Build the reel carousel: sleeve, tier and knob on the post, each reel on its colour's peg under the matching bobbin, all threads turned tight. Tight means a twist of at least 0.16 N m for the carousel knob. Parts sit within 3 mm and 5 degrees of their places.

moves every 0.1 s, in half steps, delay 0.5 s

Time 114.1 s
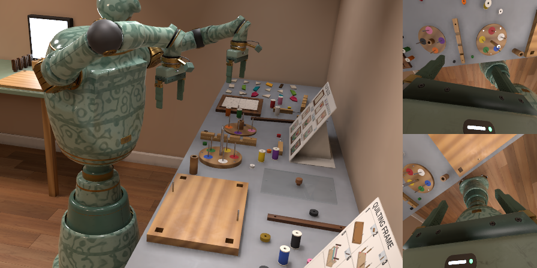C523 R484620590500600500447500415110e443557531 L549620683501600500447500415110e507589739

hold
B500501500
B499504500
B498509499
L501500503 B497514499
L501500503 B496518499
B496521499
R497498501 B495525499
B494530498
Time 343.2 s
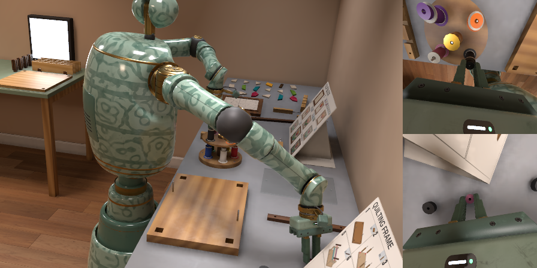C523 R593698488509596472405499467019e530601498 L525661644500600500472500404019e506594714

L500500500500500500514
hold
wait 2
R500486500 L499486502
R500460500 L497464505
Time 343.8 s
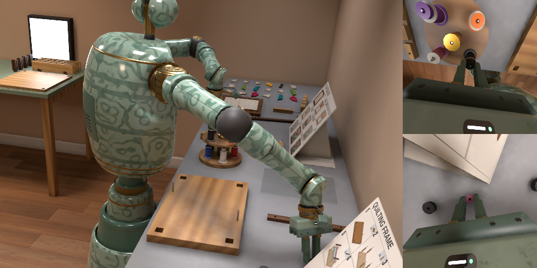C523 R593698488509596472405499467019e530601498 L525661645500600500472500404030e506595714

R497432501501496498500 L487460525
R498410503500488500500 L475476558500498500500e461490556
R495404518500482500500 L465496583
R490408542500480500500 L460514589500496500500
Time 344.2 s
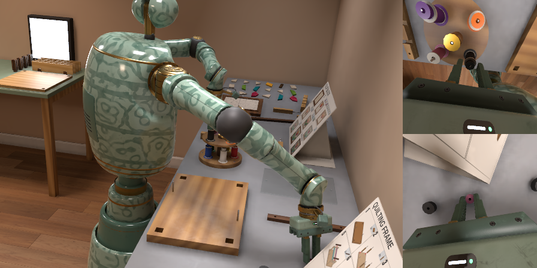C523 R593697488509596472405500467019e530601497 L525660645500600500472500404033e506594714

R486426566499480502500 L460524589
R480448586499480502500 L460528589502498501500
R476466598499480502500 L460532589502496501500
R475478602502480501500 L460532589
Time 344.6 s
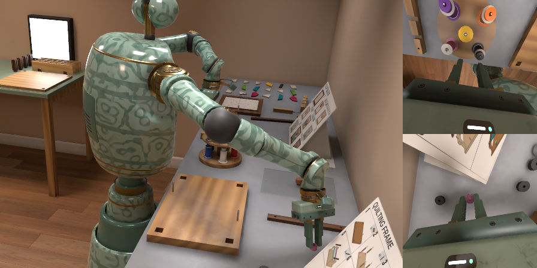C523 R593679490512596473409501460019e519600492 L520655656500600500473500404033e498591725

R476484605502480501500 L460530589502496501500e400530550
R473488605502480501500 L461530588
R472490607499478502500 L463532589502496501500
R472490607499478502500 L463532589
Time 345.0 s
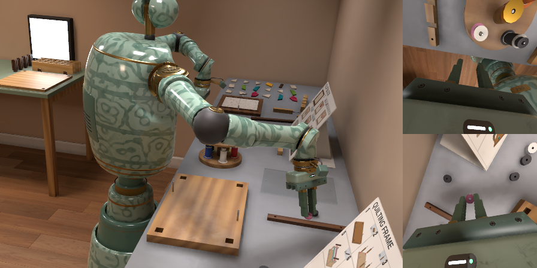C523 R589666507516595475416500446019e515600490 L512661676501600500475500403033e480595740

R475490607502480501500 L464528584500498500500
R471490604502480501500 L466526574500496500500
R470490603502478501500 L472520561
R470488603502478501500 L482514543
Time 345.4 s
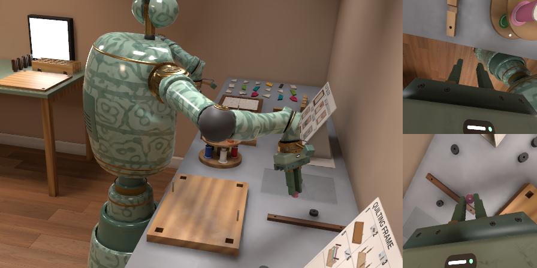C523 R583664530520595477425500434019e521598492 L504667695500600500478500402033e457601750

R467490604500480500500e567488554 L490508525
R465490603500480500500e569484565 L496504509
R464488601502480501500
R462488600502480501500
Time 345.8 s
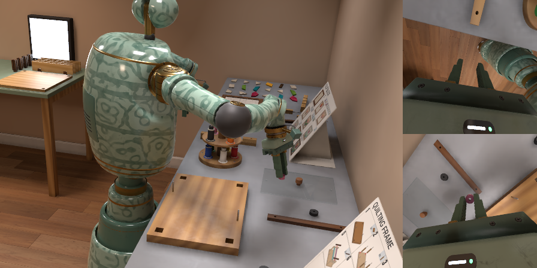C523 R577661554523595481437500422019e533598499 L497673712500600500480500402033e438603752

R462488600502480501500 L500498500
R461488602502478501500
R459488601503478499500
R458488600503480499500
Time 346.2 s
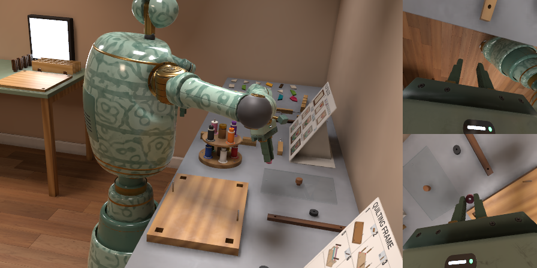C523 R569659576525595485450500414019e548595513 L495675715500600500480500402033e435603752

R458488600502480501500
R458488600500480500500
R456488599500478500500
R456488599502478501500e504496603
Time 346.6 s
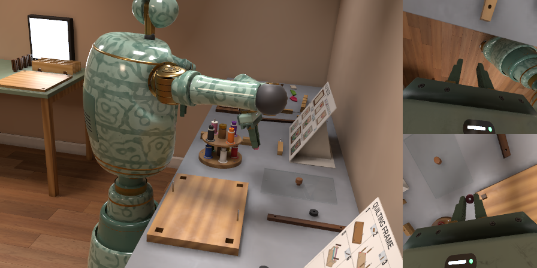C523 R560656598528595489464500407019e560591534 L495675715500600500480500402033e435603752

R455488600502480501500e496500604
R454490597502480501500e488498601
R453488599503478499500e482500597
R453488599503478499500e476500591
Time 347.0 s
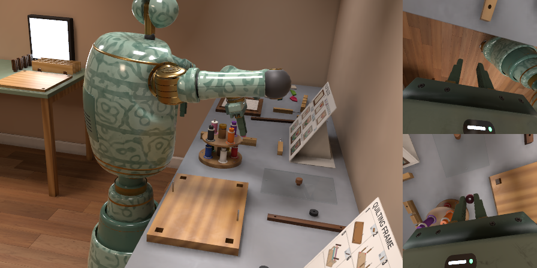C523 R551654620529595493479499402019e565587560 L495675715500600500480500402033e435603752

R456488596502480501500e471506587
R457490590502482501500
R464490577502484501500
R472492558503488499500
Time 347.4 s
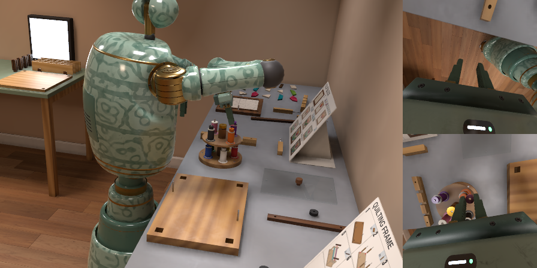C523 R540652642530595498495499400019e563586583 L495675715500600500480500402033e435603752

R482496536503494499500
R494502515
R501506503
hold
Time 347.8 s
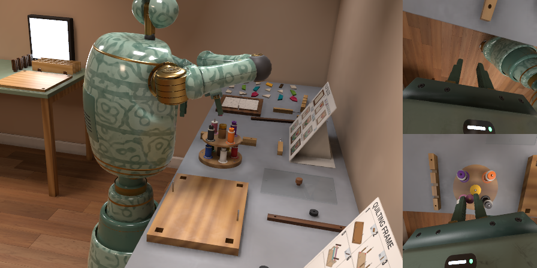C523 R531650661529596501508499400019e555587601 L495675716500600500480500402033e435603752

hold
hold
hold
hold
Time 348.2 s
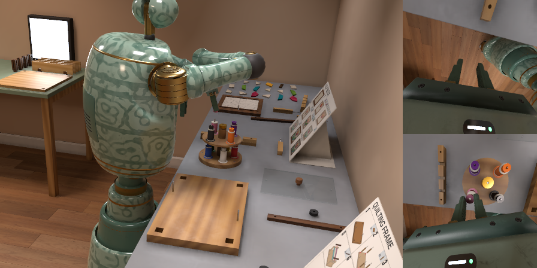C523 R528650666529596503511500401019e553587605 L495675715500600500480500402033e435603752

hold
R500500500
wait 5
R499500497
hold
hold
R498498499
hold
R498500499
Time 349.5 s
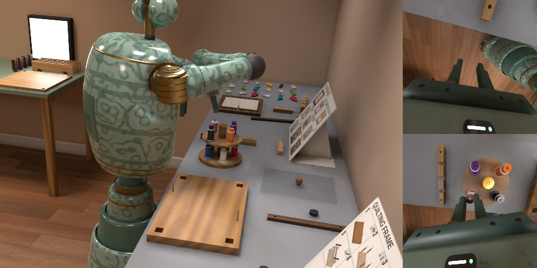C523 R528650666529595503511500401019e553587605 L495675715500600500480500402033e435603752

R498512499
R497524498e502524501
R498526496
R498522496
R498516499
R500512500
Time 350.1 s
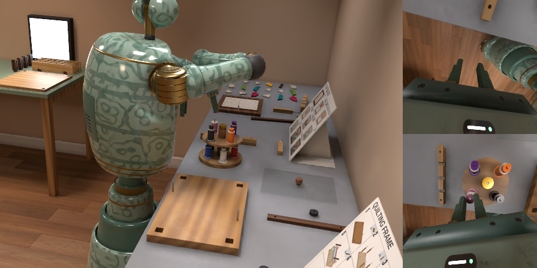C523 R528651666529596503511500401019e553588605 L495675715500600500480500402033e435603752

R498512499
R498514499
R500516500
R500514500
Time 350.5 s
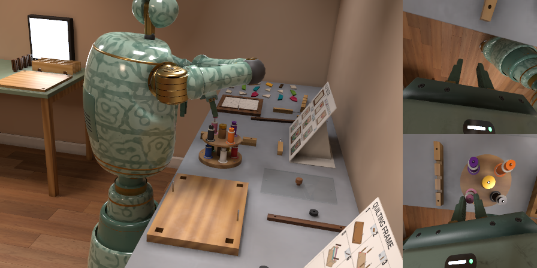C523 R528656665530595503511500401019e554592605 L495675715500600500480500402033e435603752

R498508499
hold
hold
R500500500500500500515
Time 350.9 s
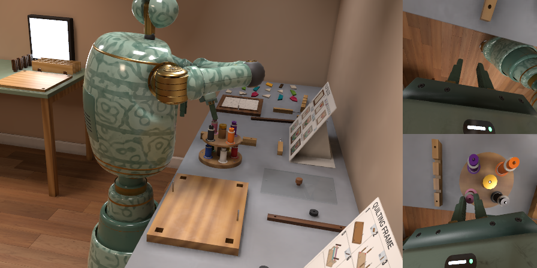C523 R528660666529595503511500401019e554595605 L495675715500600500480500402033e435603752

hold
hold
hold
R501496498
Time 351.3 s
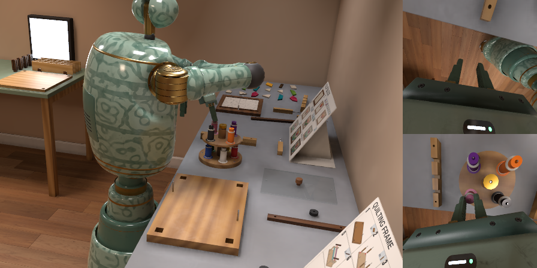C523 R528661665530595503511500401019e553595605 L495675715500600500480500402033e435603752

R504476498
R513454499499498502500
R540454499495490504500e514490476
R570466500492478509500
R590482499491472513500
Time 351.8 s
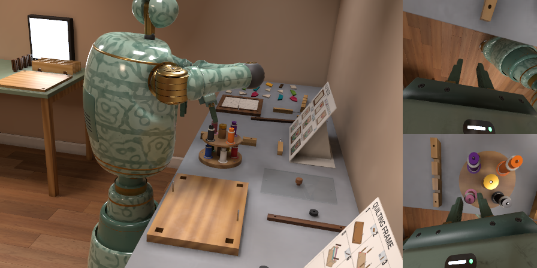C523 R528661665529596503511500401034e554595605 L495675715500600500480500402033e435603752

R596494498493470514500
R595502500493470514500
R595504500493470514500
R595504500495470514500
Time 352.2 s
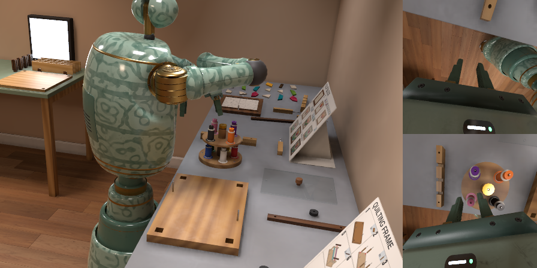C523 R537652666526597503520497402034e557593600 L495675715500600500480500402033e435603752

R595504500497470515500
R588504500495474514500
R575504501496476512500
R553504500499484509500
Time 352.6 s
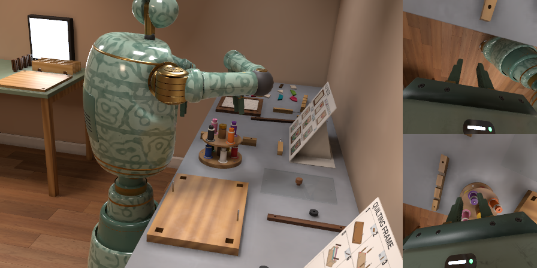C523 R558651666514599501542495409034e560600593 L495675715500600500480500402033e435603752

R536502501501490503500
R519500501
hold
hold
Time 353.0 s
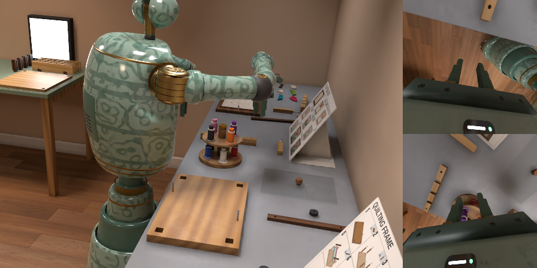C523 R577652666502600500560499420034e558604596 L495675715500600500480500402033e435603752

hold
hold
hold
R498498499
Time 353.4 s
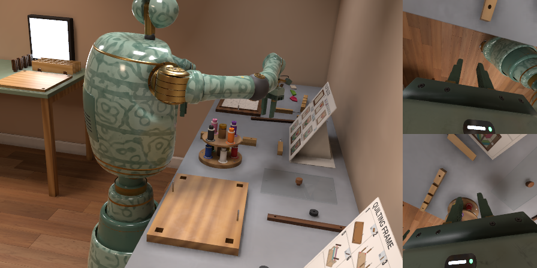C523 R583653666500600500564500423034e557604598 L495675715500600500480500402033e435603752

hold
hold
hold
hold
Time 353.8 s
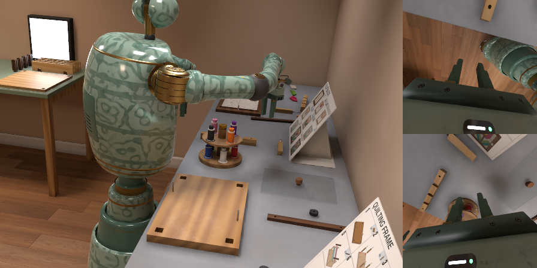C523 R583653666500600500563500423034e557604598 L495675715500600500480500402033e435603752

hold
hold
hold
hold
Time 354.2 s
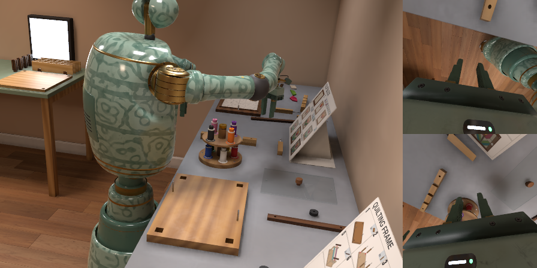C523 R582653666500600500563500423034e557604598 L495675715500600500480500402033e435603752

done
